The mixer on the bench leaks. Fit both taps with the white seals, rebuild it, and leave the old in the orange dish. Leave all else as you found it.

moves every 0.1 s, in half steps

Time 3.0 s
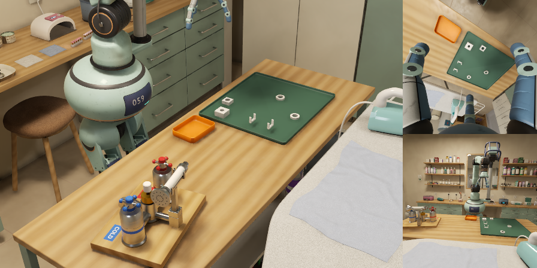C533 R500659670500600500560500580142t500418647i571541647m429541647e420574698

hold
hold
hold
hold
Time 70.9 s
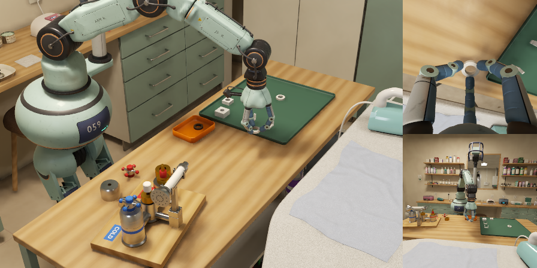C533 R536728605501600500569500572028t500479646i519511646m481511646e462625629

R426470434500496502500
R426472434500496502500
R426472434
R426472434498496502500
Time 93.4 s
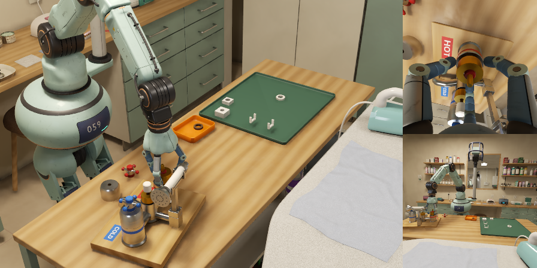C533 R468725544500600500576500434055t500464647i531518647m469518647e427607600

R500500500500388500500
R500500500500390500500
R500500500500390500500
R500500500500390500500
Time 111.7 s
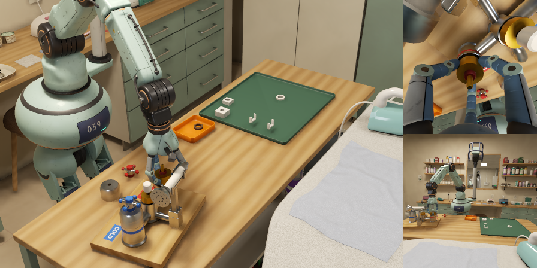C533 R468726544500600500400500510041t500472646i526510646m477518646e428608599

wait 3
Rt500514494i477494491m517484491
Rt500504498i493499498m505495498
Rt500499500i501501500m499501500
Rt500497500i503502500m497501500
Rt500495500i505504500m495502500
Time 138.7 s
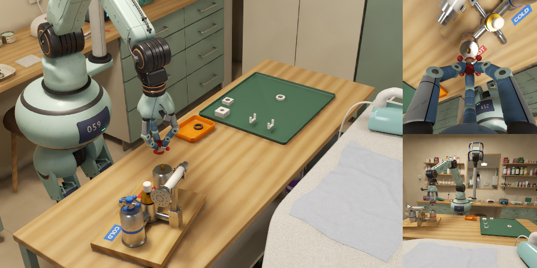C533 R467699545500600500401500515013t500484647i512509647m489506646e421596609

R510526488
R503536495
R500532500
R500520502
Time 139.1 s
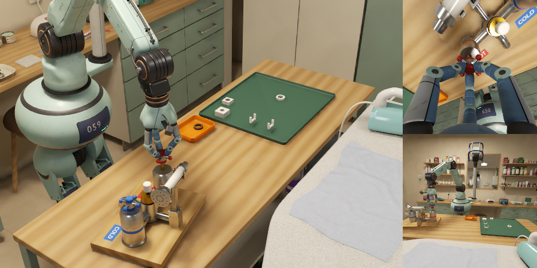C533 R468706544500600500401500516013t500484647i513508647m489506646e423600606

hold
R500500500
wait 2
R500504500
R500508500500502500500
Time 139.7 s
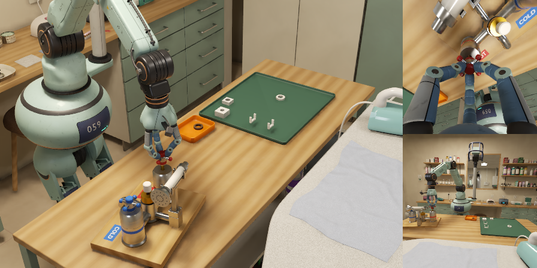C533 R468706544500600500401500516013t500484647i513508647m489506646e423600605

R500508500500504500500
R500508500
R500508500500502500500
R500508500500502500500m510493495
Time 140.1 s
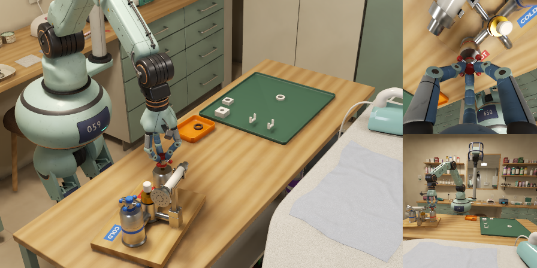C533 R468708544500600500402500518013t500484647i513508647m489506646e424601605

hold
hold
hold
R500504500t500512494i487490492m512493493
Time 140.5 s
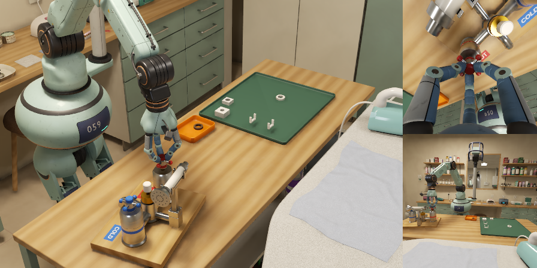C533 R468709544500600500402500519013t500484647i513508647m488506647e424601605

R500510500t500509495i490493494m509495494
R500510500t500503498i496497498m503498498
R500508500t500499500i501501500m499501500
Rt500497500i503502500m497501500
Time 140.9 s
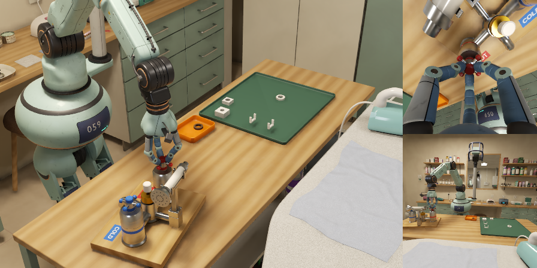C533 R468711544500600500402500519015t500483647i513509647m488506646e424602604

Rt500495500i504502500m496502500
R500496500t500495500i505502500m494504500
R500492500t500498500i503501500
R500484500m497502500
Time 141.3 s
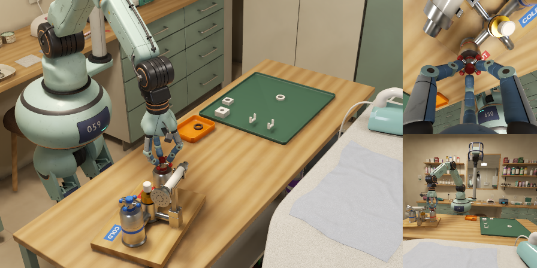C533 R468710544500600500402500519026t500478647i518511647m483509646e424601604

R500478500t500506500i495496499m504498500
R500482500m504498500
R500488500t500505500m504498500
R500492500t500506500i496498500m505498500
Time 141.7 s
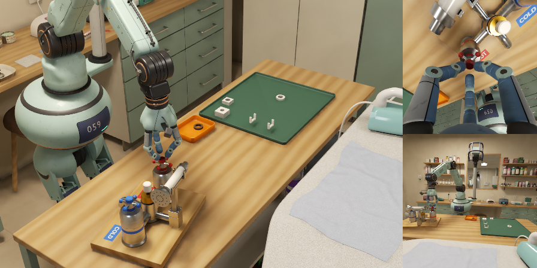C533 R468707544500600500402500519018t500483647i514508646m485508647e423600605

Rt500505500i496498500m504498500
Rt500505500i496498500m504498500
Rt500506500i496498500m505497500
R500502500t500505500i496498500
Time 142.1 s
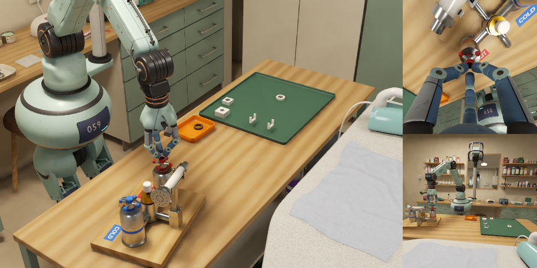C533 R468706544500600500402500519008t500489647i510506647m489506647e423600605

R500504500t500506500i496498500m505497500
Ri496497500m505497500
Rt500502499i499499499m502499499
Rt500505497i494496497m506496496
Rt500506497m506496496
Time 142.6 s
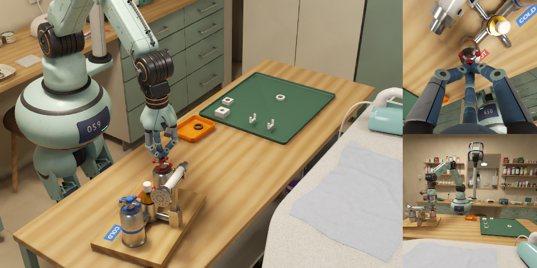C533 R468707544500600500402500519000t500493647i507504647m493504647e423600605

hold
R500506500
R500512500
R500516500
R500518500t500507497i492495496m508495496
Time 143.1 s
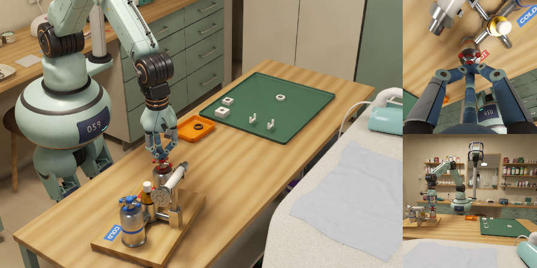C533 R468708544500600500402500519000t500494647i506505647m493505647e423600605

R500524500t500511494i488492492m513492492
R500528500t500512494i486490491m516490490
Rt500508496i490493494m511492493
R500526498t500506497i493494496m509494495
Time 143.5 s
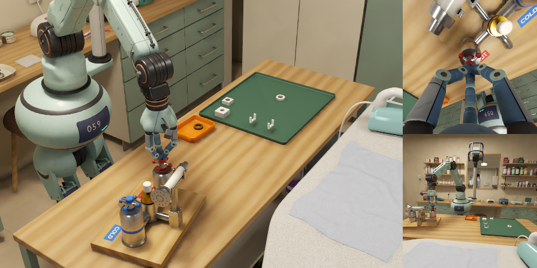C533 R468708544501600499402501518000t500495646i505505646m493505647e424601605

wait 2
R500510498
R500494498500498502500m508494495
R500478498500484500500t500496500i502500499m499499498
R500464500500468500500t500477501i518509501m482509500
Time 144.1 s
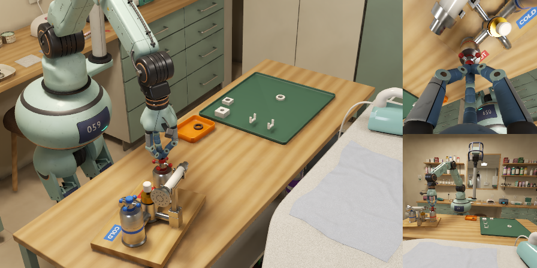C533 R468706544500600500401500514000t500494647i506505647m493505647e423600605

R498462498500450500500t500470500i529516500m471516500
R496472491500434500500t500468500i528516501m472516501
R491482477500424500500m482511500
R484494467500418500500
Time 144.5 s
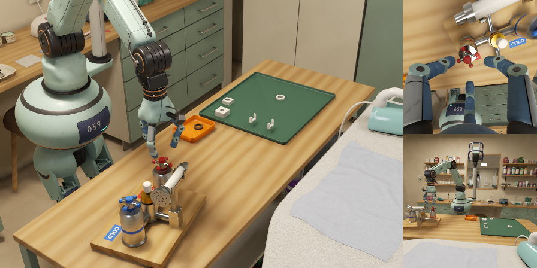C533 R467700542500600500405500467062t500460647i534520647m466519647e421598606

R480500455500408500500
R479504449500402500500
R476504448500398500500
R476504448498396500500
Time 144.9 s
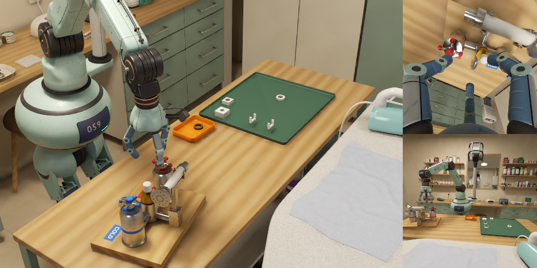C533 R462700531500600500450501413069t500457647i537521647m463521647e420603600

R476504448498396500500
R478504447500396500500
R478504447500398500500
R476504448498398500500
